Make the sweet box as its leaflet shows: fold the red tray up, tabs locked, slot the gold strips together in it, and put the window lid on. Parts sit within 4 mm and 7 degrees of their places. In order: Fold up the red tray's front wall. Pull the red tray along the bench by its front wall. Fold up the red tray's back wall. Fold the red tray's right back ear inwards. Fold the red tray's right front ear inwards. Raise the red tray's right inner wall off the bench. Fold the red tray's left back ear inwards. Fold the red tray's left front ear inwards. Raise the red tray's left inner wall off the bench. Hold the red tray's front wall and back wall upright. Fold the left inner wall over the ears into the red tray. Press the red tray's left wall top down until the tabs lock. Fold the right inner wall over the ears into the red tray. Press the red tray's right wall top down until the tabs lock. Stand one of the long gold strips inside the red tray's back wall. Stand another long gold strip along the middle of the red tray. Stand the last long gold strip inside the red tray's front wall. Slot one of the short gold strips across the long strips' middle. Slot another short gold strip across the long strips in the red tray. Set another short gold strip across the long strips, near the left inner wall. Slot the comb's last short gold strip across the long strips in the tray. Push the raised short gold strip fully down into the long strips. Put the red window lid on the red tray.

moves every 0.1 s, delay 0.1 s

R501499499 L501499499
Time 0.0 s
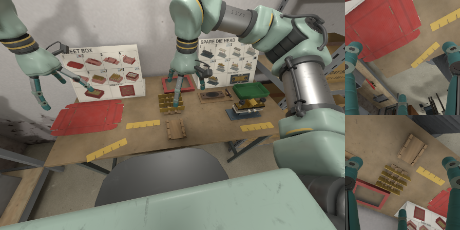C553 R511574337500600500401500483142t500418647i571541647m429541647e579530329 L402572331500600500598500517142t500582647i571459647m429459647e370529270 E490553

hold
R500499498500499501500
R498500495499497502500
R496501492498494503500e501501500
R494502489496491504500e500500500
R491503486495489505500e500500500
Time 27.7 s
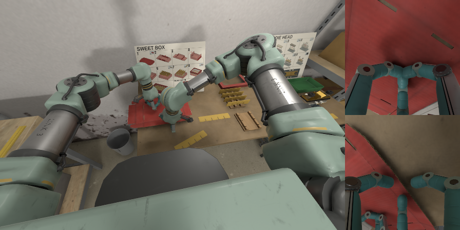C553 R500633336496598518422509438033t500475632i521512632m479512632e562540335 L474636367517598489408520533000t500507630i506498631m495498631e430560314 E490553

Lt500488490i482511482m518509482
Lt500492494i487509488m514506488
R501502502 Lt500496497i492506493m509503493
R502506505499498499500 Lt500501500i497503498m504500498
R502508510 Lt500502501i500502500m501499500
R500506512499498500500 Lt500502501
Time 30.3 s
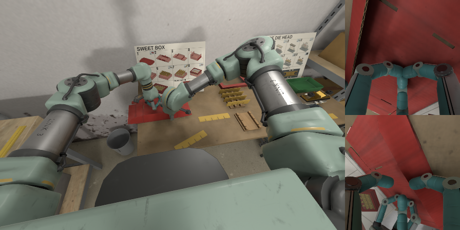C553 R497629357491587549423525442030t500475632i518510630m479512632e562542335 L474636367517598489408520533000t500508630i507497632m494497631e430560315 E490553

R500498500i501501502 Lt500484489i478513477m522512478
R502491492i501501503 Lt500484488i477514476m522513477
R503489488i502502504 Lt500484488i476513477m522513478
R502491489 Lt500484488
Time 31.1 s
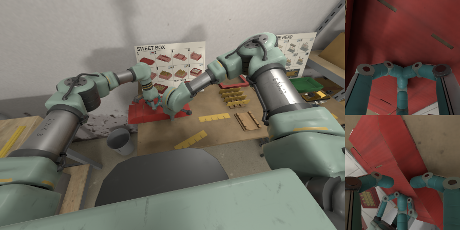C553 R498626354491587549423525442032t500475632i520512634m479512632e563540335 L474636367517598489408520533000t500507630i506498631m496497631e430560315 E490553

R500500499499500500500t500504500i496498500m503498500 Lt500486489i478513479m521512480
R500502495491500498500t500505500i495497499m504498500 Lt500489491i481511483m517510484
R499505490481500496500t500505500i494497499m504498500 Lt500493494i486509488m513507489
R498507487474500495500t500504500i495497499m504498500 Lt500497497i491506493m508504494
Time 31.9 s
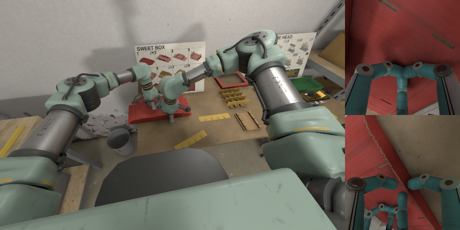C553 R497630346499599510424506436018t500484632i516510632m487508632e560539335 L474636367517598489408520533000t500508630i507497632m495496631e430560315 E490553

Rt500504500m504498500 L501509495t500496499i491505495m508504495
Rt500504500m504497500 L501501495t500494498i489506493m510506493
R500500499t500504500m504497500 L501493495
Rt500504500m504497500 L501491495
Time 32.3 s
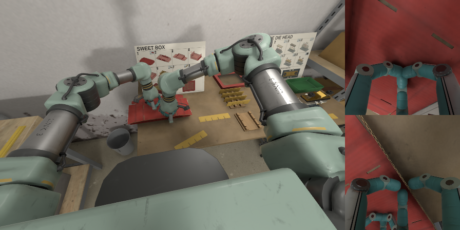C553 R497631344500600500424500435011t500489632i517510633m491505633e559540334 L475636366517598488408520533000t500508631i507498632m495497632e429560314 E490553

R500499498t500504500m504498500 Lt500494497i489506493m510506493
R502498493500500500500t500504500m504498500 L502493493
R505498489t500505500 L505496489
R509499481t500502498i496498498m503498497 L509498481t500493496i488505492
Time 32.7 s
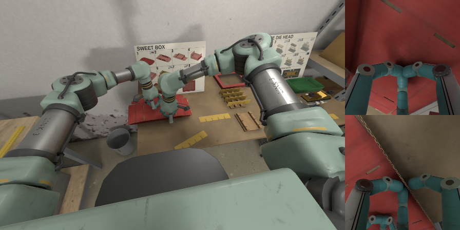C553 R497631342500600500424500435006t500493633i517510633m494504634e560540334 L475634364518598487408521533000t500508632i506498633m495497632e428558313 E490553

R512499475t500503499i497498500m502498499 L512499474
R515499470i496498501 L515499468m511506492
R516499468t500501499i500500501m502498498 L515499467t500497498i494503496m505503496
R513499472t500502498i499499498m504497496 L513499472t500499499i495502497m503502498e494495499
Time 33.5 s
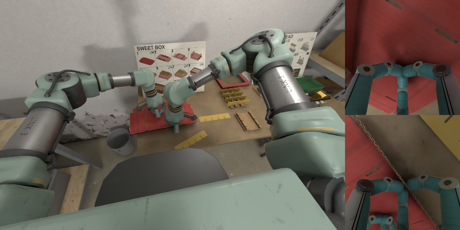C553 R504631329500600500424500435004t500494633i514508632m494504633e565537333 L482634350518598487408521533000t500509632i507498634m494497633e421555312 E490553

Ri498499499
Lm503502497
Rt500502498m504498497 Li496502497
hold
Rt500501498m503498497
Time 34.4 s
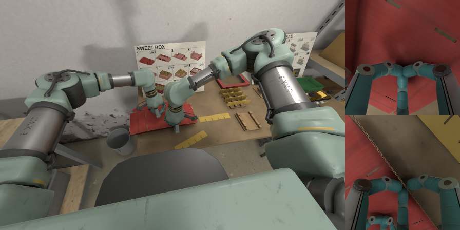C553 R504631329500600500424500435015t500485633i516509632m489507632e565537333 L482634350518597487408522533000t500509632i507498633m494497633e422555312 E490553

hold
Rm496501500
Rm499500500
hold
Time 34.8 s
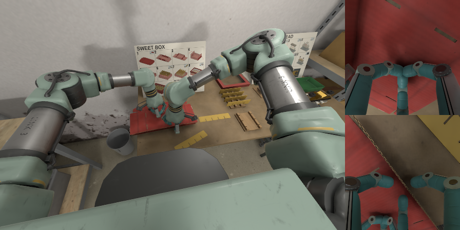C553 R504631329500600500424500435034t500474632i521512633m478513632e565537333 L482634350518597487408522533000t500509632i507498633m494497633e422555312 E490553

R500497499t500501500m501499500 Li497502497m503503498
R500494499
R500483499
R500472498
R500465498
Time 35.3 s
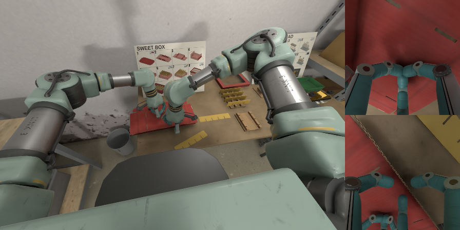C553 R504628329500600500424500435032t500475632i521512633m479512632e566534333 L482634350518597487408522533000t500509632i507498633m494497633e422555312 E490553

R501467501500502500500
R509476520498513499500 L500498498m502502497
R518486541496526497500 L500497498500498500500
R521494558495536496500 L501497493502485500500
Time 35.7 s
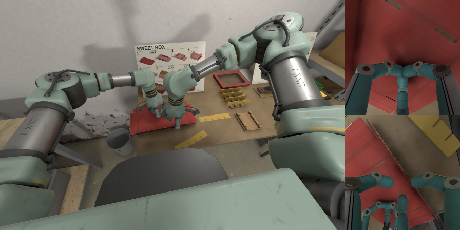C553 R505619332500600499420500440032t500475632i521512633m479512632e569528331 L482634350518597487408522533000t500509632i507498633m494497633e422555312 E490553

R517499564495540496500 L501498487503470501500
R502503565495541496500 L501499482505458501500
R485506563495540496500 L501498479505454501500
R470508557496537496500e446531510 L502498479505455500500
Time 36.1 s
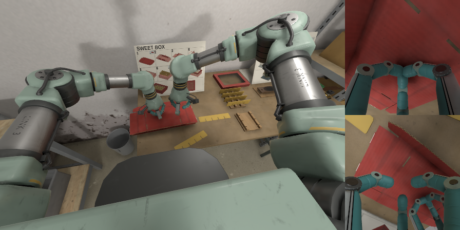C553 R510619352503600492402501480032t500475632i521512633m479512632e565530332 L482634347519598497402520503000t500508632i507498633m494497633e416550310 E490553

R461509551497533496500e439541508 L502498480504456500500t500499499
R457513542498528497500e436547504 L502499481504457500500
R456518534498523497500e431553498 L503498482504457500500
R459524522499517498500 L503500484504463500500
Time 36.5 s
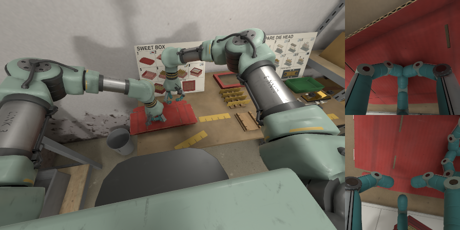C553 R498622369503599486402506517032t500475632i521512633m479512632e545543334 L483634341517598511412520458000t500509632i507498633m494497632e416542310 E490553

R463528511499511498500 L502503489503475500500m503502498
R471525502500506499500 L500506494
R482517498 L500509497
L500511498
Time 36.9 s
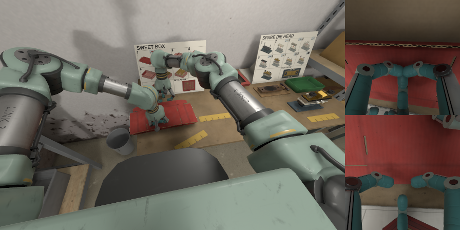C553 R487629374503599484405508529032t500475632i521512633m479512632e531553332 L484633338513597519426522436000t500509632i507498633m494497632e418539311 E490553

L501512498
L501513499t500493496i489506491m511507491
Lt500486491i480511482m519511482
L501512499t500483487i476513475m523514476
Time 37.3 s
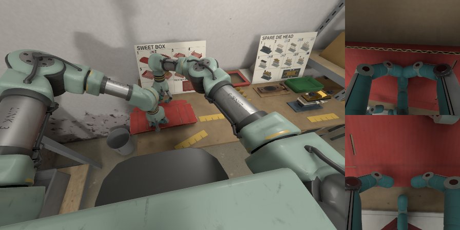C553 R485631374503599484405508530032t500475632i521512633m479512632e528555331 L484635339512597519427522436000t500508630i507497632m495497632e419541312 E490553

Lt500483487i476513476
hold
Lm523513477
R501499499
hold
Lt500482488i475513477
R502499500 Lt500484488i477512478m522512478
Lt500485489i478512479m521511480
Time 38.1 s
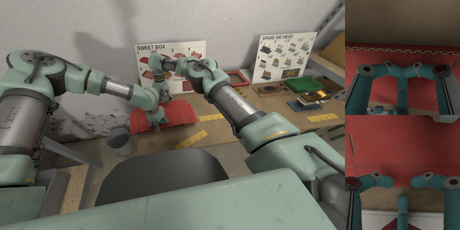C553 R485632374503599485405508530032t500475632i521512633m479512632e528555332 L484635339512598518426521436000t500507631i506498632m495497631e419541312 E490553

Lt500484487i477513476m522512476
hold
Lt500485487i478513476
Lt500486488i479513478m520511478
Lt500490491i484510484m516508484
R502504499 Lt500494495i489508490m512505490
R502509498 Lt500498498i494505495m507502495
R502511497500499500500 Lt500502501i500502500m501499500
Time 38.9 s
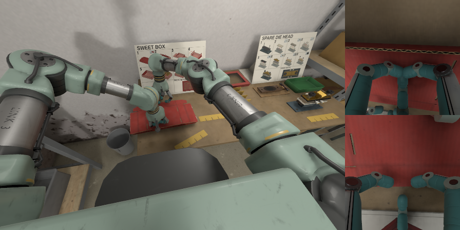C553 R485632374503599485405508530032t500475632i521512633m479512632e528556331 L484635339512598518426521436000t500508630i506498631m495498631e419541312 E490553

R502508495 Lt500502501m500499500
R502504492 Lt500499500i496503497m504502497
R504501488 Lt500491495i486508488m514507489
R504500486 Lt500485490i478512479m521512480
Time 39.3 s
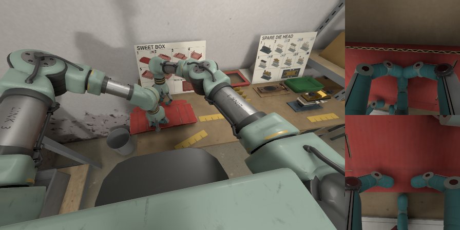C553 R485635372504599485405508529032t500475632i521512633m479512632e530556332 L484635339511598518426520436000t500508629i507498631m495497630e420541312 E490553

R504499486 Lt500484489i477513477m522512478
R503498489m501499500 Lt500484488m522512478
R502497492 Lt500484488i476513478
R502497494m506496498 Lt500483488m522513478
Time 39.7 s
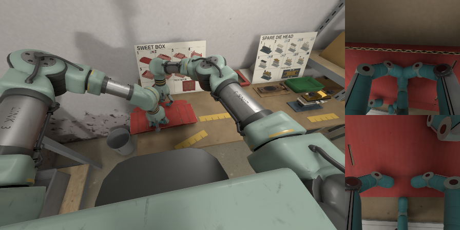C553 R486634369503599485405508529038t500475632i521512633m473516635e535554333 L484635339511598518426520436000t500507630i507498631m496498631e420541312 E490553

R501496495m509494497
R501495496m511493496
R501494496m512492495 Lt500484489i477512479m521512479
R501493496m514491494 Lt500488491i481510484m517509484
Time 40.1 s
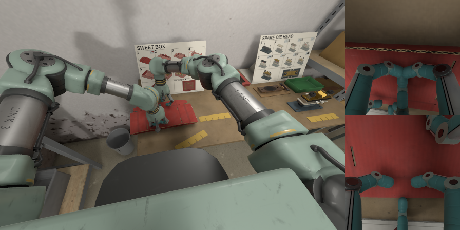C553 R487633369504599485405508529038t500475632i521512633m471517636e535553333 L484635339512598518426521436000t500507630i506498631m496497631e420541312 E490553

R502492495m515490493 Lt500492495i486507490m513506490
R501491495498500500500m517490492 Lt500496498i491505495m507504495
R501491494497500500500m517490491 Lt500501500i497502499m502501499
R501491493m518490490 Lt500495497i491506493m508505493
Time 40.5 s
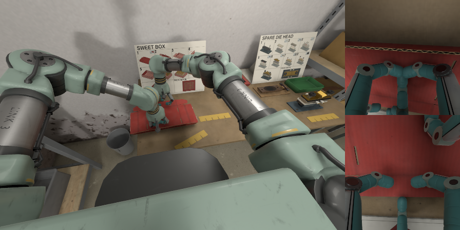C553 R487630369504599484405508529037t500475632i521512633m473515636e536551333 L484635339512598518426521436000t500508630i506498632m495497631e419541312 E490553

R501491491m518490489 Lt500488491i482510483m517510483
R502492489m518490490 Lt500483487i477513476m522512476
R502494490m517492491 Lt500483488m522512477
R500498501 Li476512477m522512478
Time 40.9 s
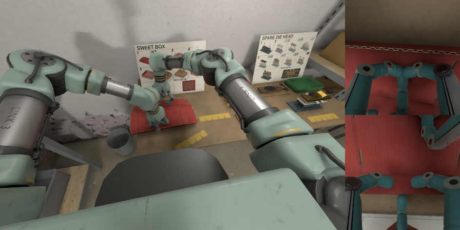C553 R487628366504598483405508529025t500476632i521512633m489506626e538549334 L484635339511598518426520436000t500507630i506498631m496498631e420541312 E490553

R499498519m495503504 Lt500483488
R508503529m489506507 Lm522513478
R520508529m488506507
R529512522m493504504 Li475513477m523513477
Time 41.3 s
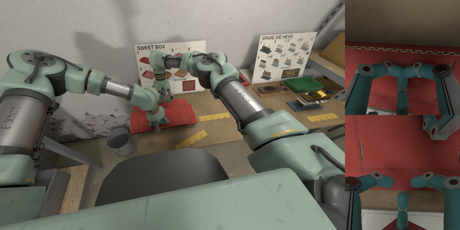C553 R489628374504598482405509529030t500476632i521512633m482510631e533553333 L484635339512598518426521436000t500507630i506498631m496497631e420541312 E490553

R529513513500500500500 Li476513477m522513477
R521510505 Lt500487490i479511481m519511482
R511505501 Lt500490493i484509487m515508487
Lt500494496i489506492m510505492
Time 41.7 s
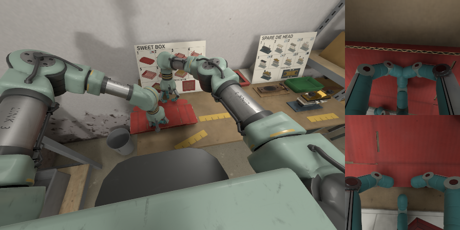C553 R496632377504598482405509529032t500475632i521512633m479512633e536556334 L483635339512598518426521436000t500507630i506498631m496497631e419541312 E490553

Lt500499499i494503497m504502497
Li495503497
Lt500501501i498502499m501501499
R502501498 Lt500494497i489506492m510506492
R505506496501501500500 Lt500487491i481511482m518511483
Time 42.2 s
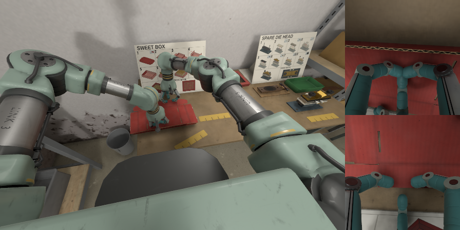C553 R496632377504598482405509529032t500475632i521512633m479512633e536556334 L484635339512598518426521436000t500508630i507498631m495497631e419541312 E490553

R506508493501502500500 Lt500483488i476513476m522513477
R506507489 Li476513477
R505502488 Lm522513478
R504496489499500500500 Lt500483488
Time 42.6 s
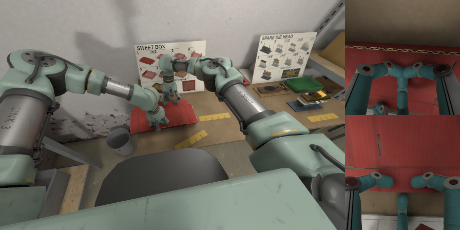C553 R498634375504599483405509531032t500475632i521512633m479512633e542555335 L484635339511598518426520436000t500507630i506498631m496497631e420541312 E490553

R503491492498500500500 Li476513477
R502488493496500499500 Lm523513477
R502488492493500499500
R502487491491500498500 Lt500486490i479511481m520511481
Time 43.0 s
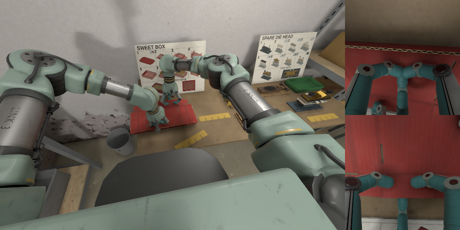C553 R498632372504598481405510530033t500475632i521512633m478513633e543553335 L484635339512598518426521436000t500507631i506498631m496497631e419541312 E490553

R502487489489500498500 Lt500490493i483509487m515508487
R503487486488500498500m503498498e487506497 Lt500494496i488506492m510505492
R503488484487500498500e486512497 Lt500495497i490506493m509505493
R504490483487500498500e487515497 Lt500489491i482510483m516509484
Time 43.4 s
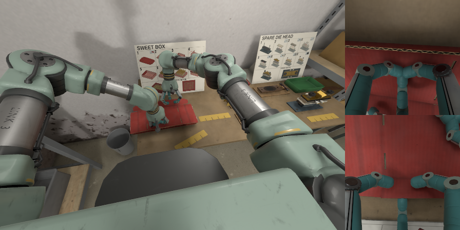C553 R499628368506595469406515529034t500475632i521512633m476513633e540554334 L484635339512598518426521436000t500507631i506498632m496497631e420541312 E490553

R504493482487500497500m505497498e486515495 Lt500485487i478513476m521512477
R505497481488500497500e487514497 Lt500486488i480512478m519511479
R505500481489500497500e489512497 Lt500490492i484510485m515509485
R505503481492500498500m505497498e500512499 Lt500494495i489507490m510506490
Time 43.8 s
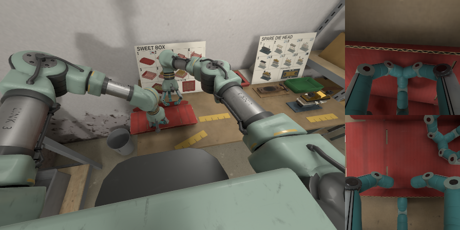C553 R500626363509590457406522527034t500475632i521512633m477513633e537559333 L484636339512598518426521436000t500508630i506499631m496498631e420541312 E490553

R504506482495500499500m505497498 Lt500498498i494504495m505503495
R504507485 Lt500502501i500501500m499500500
R504508488m504498499
R503506491499500500500 Lm499501500
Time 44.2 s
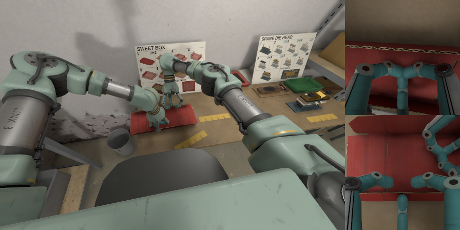C553 R501628358510587452406525525031t500475632i521512633m481511631e541561334 L484636339511598518426520435000t500509629i507498631m494497631e420542312 E490553

R502504494m501499500 Lt500495498i491506493m508505494
R501503496m500500501 Lt500488493i482510484m517510485
R500499500 Lt500484489i477513477m522513478
R498493508m499500503 Lt500484489
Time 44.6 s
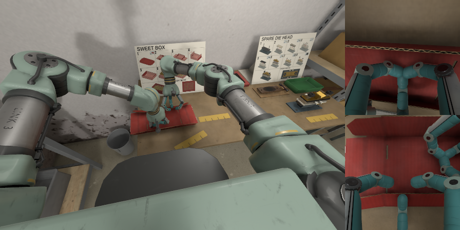C553 R501629356510587451406525525030t500476632i521512633m482511630e542562334 L484637339511598518426520435000t500508629i507498630m495498630e420542312 E490553

R497488514501500500500m498501503e476501495 L500506500i477512478
R496486519505500501500m498502503 L500496500t500483488i476512478m522512478
R497485519509500502500m497502502 L498490502500506499500m522513478
R498480517511500502500m498502502 L493489507498520500500
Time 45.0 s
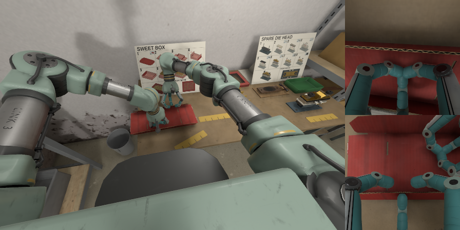C553 R500626360509587452406524525031t500476632i521512633m481511632e537561333 L484636339511598518426520435000t500507630i506498631m496498631e420541312 E490553

R501477515512497506500m498501501 L488490511496534501500t500485488i477512478m521512478
R507480513513492515500m500500499 L485494513494543501500t500488491i482510484m517509484
R513486514514486523500 L486499512494540501500t500492494i487507489m512506489
R518491515515483528500 L491503508496527500500t500496497i492504494m507503494
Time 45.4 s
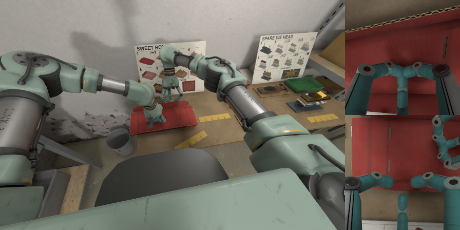C553 R501620366503594466404511524032t500475632i521512633m479512633e550557334 L480634342515599508408517464000t500507631i506498632m496498632e415543310 E490553

R520493516516481529500 L496507503t500501500i498501499m501500499
R520493515517481529500 L499509500
R519497514518481528500 L500511499m501501498
R518504513518482526500 L500511499
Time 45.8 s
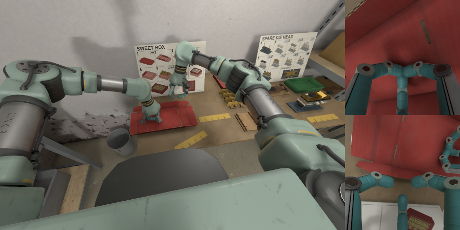C553 R505618372477595480403477502032t500475632i521512633m479512633e570563332 L478636343516599503403516480000t500509632i507498633m494497632e414546309 E490553

R515509512516486520500 L500512499t500493496i489506492m510506492
R510509508511491513500 Lt500487491i481510483m518510483
Lt500483488i476513476m522513477
Li476513477
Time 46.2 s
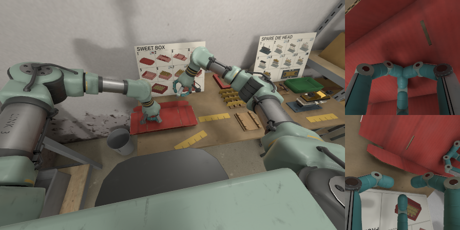C553 R509620377459591491411458482032t500475632i521512633m479512632e580571329 L478637344516599503403516480000t500508630i507498631m496498630e414547311 E490553

Lt500483488m522512478
R499499500 Lm522513478
Lt500483488
Li475513477
R499499500 Lt500482488
Lm523513478
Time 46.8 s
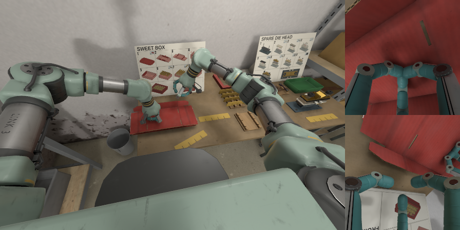C553 R509620377458590492411457481032t500475632i521512633m479512632e580572329 L478636344516599503403516480000t500508630i506498631m496498631e414547311 E490553

hold
Lm523513477
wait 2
R498513500500502500500t500493500i507504500m493504500
R497524498500503500500
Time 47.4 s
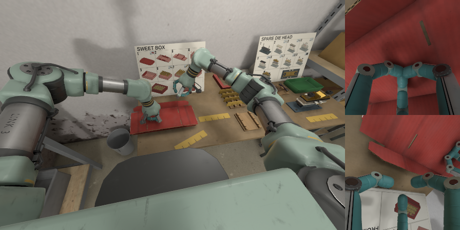C553 R509620377458590492411457481033t500475632i521512633m479512632e580572329 L478636344516599503403516480000t500507630i506498631m496498631e414547311 E490553

R501525489
R507514478
R507504469
R502500464
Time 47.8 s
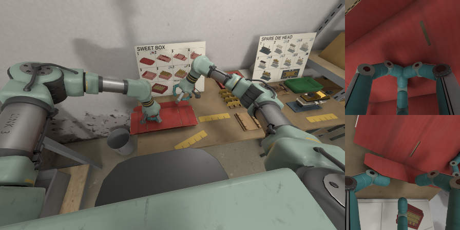C553 R510627372458591493411458484047t500468632i528516633m473516633e584576326 L478636344516599503403516480000t500507631i506498631m496498631e414547311 E490553

R491500465
R482500469
R473500477
R468500486
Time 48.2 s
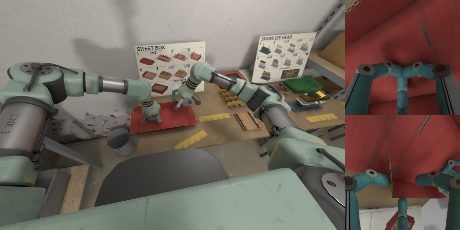C553 R506627362458591493411458484047t500468632i528516633m473516633e587577325 L478636344516599503403516480000t500507631i506498631m496498631e414547311 E490553

R467499497
R469499505
R475499511
R481500513
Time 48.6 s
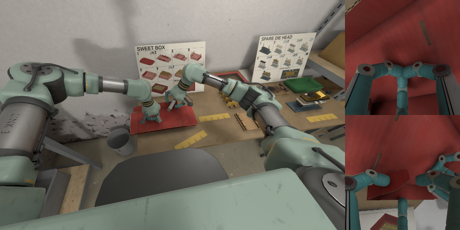C553 R497627361458591493411458484047t500468632i528516633m472516633e581578327 L478636344516599503403516480000t500507631i506498631m496498631e414547311 E490553

R489499511
R496499506
R509499495
R521500486
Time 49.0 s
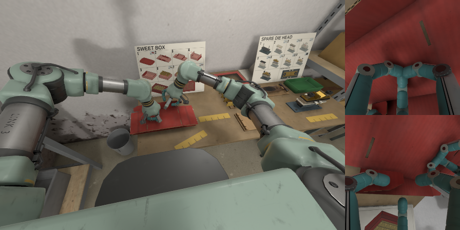C553 R493627364458591493411457484047t500468632i528516633m472516633e576577328 L478636344516599503403516480000t500507631i506498631m496498631e414547311 E490553

R533500486
R538499490
R532492490
R524486483
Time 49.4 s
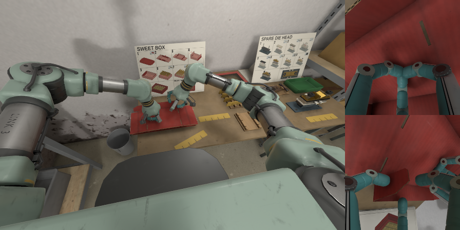C553 R504627360458591493411458484047t500468632i528516633m472516633e587577325 L478636344516599503403516480000t500507631i506498631m496498631e414547311 E490553

R525481471
R533482461
R537486449
R534491440
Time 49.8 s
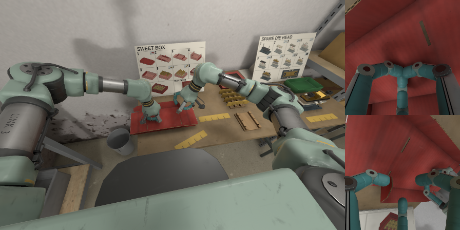C553 R514621349458591493411458484047t500468632i528516633m472516633e600574319 L478636344516599503403516480000t500507631i506498631m496498631e414547311 E490553

R522497432
R512502432
R504503449
hold
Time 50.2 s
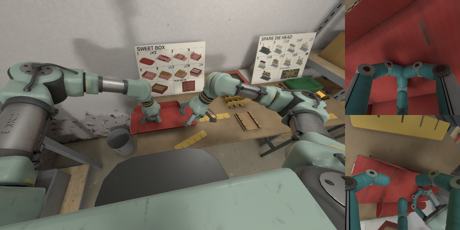C553 R519621330458591493411458484047t500468632i528516633m472516633e609573313 L478636345516599503403516480000t500507631i506498631m496498631e414547311 E490553

hold
hold
hold
R500499500
